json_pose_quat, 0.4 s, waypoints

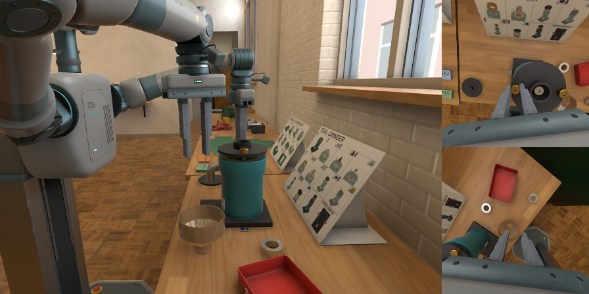R 449 -245 298, 0 0 -100, -88 -47 0, 34. L 571 74 256, 0 0 -100, 25 -97 0, 24. Base. Camera 508 -823 449, -1 97 -24, 100 0 -2
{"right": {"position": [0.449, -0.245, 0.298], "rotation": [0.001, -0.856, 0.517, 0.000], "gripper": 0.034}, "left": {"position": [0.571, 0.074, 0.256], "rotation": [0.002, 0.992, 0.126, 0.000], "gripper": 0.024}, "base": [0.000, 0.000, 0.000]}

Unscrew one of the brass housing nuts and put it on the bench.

{"left": {"rotation": [0.001, 0.780, 0.626, 0.001], "gripper": 0.014}}
